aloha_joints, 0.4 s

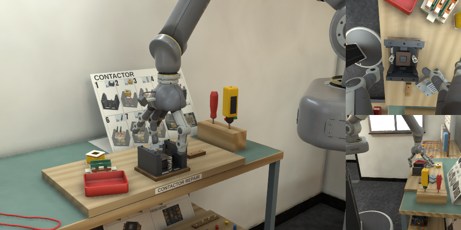R joints 31 43 16 109 -31 36 17, 549 -161 960, 0 0 -100, 89 -45 0, 101, tips 0 -64 176, 30 125 157, 0 60 178, -30 121 160. Torso joints 913. Base. Camera 102 807 1321, 39 -88 -25, -91 -41 1
[0.546, 0.752, 0.278, 1.899, -0.539, 0.626, 0.299, 0.66, 0.000, -0.064, 0.176, 0.030, 0.125, 0.157, 0.000, 0.060, 0.178, -0.030, 0.121, 0.160, 0.913, 0.000, 0.000, 0.000]

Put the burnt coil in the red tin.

[0.531, 0.820, 0.262, 1.885, -0.571, 0.566, 0.353, 0.66, 0.000, -0.063, 0.176, 0.030, 0.125, 0.156, 0.000, 0.060, 0.178, -0.030, 0.126, 0.156, 0.911, 0.000, 0.000, 0.000]
